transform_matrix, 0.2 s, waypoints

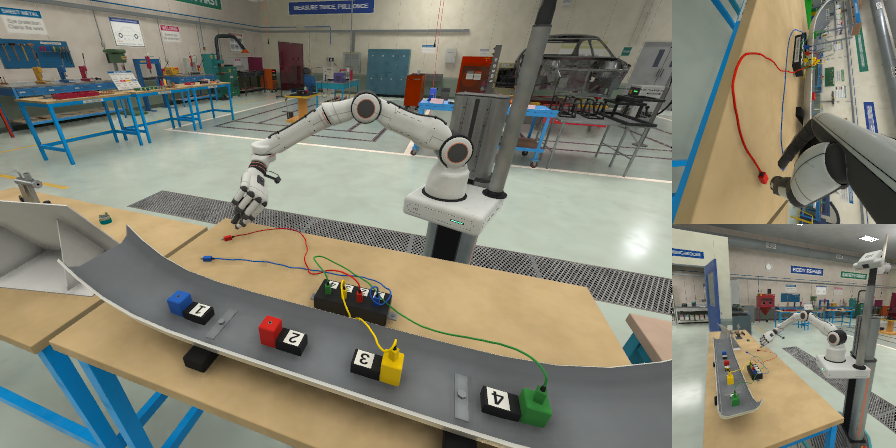R 679 -494 62, 67 -22 -70, 31 95 0, 6, tips 21 47 177, 23 86 178, 9 61 105, -14 57 94, -31 55 84. Base. Camera 1200 372 580, -68 -55 -48, -63 77 2
matrix: -0.669 0.313 0.675 0.679 0.220 0.950 -0.222 -0.494 -0.710 0.000 -0.704 0.062; gripper: 0.006; thumb: 0.021 0.047 0.177; index: 0.023 0.086 0.178; middle: 0.009 0.061 0.105; ring: -0.014 0.057 0.094; little: -0.031 0.055 0.084
base: 0.000 0.000 0.000

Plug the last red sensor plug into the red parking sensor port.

matrix: -0.668 0.317 0.673 0.704 0.222 0.949 -0.225 -0.496 -0.710 -0.001 -0.704 0.031; gripper: 0.005; index: 0.023 0.084 0.178; middle: 0.009 0.061 0.106; ring: -0.014 0.058 0.093; little: -0.030 0.055 0.085
